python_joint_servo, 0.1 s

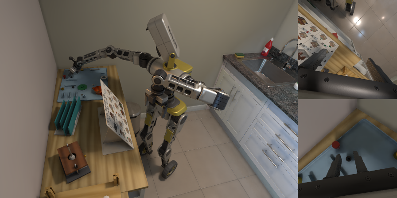R joints 81 75 -126 36 -74 28 32, 366 -824 47, 28 -55 -79, -90 -45 0, 33. L joints 131 45 -101 108 -57 99 -117, 365 174 344, 0 0 -100, 0 100 0, 110. Torso joints 480. Base. Camera 942 619 1047, -57 -49 -66, -70 71 8
right.servo_j([1.418, 1.304, -2.201, 0.625, -1.293, 0.496, 0.560])
right.gripper.move(0.033)
left.servo_j([2.293, 0.785, -1.765, 1.890, -0.991, 1.721, -2.041])
left.gripper.move(0.110)
torso.move(0.480)
base.move(0.000, 0.000, 0.000)

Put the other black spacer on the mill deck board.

right.servo_j([1.350, 1.279, -2.183, 0.592, -1.235, 0.471, 0.538])
